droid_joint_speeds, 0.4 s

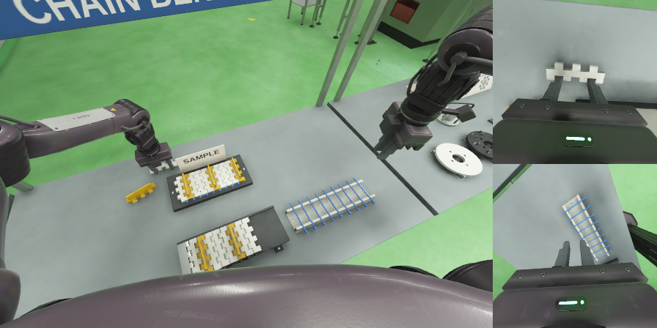R joints 146 69 -144 108 -84 16 41, 422 -399 248, 0 0 -100, -99 17 0, 19. L joints 85 33 -119 62 -59 10 140, 574 285 14, 0 0 -100, 28 -96 0, 50. Torso joints 805. Base. Camera 128 -7 664, 56 -5 -83, -8 -100 0

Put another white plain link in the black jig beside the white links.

[0.00, 0.00, 0.00, 0.00, 0.00, 0.00, 0.00, 0.83, 0.00, 0.00, 0.00, 0.01, 0.00, 0.00, 0.00, 0.69, 0.000, 0.000, 0.000, 0.000]
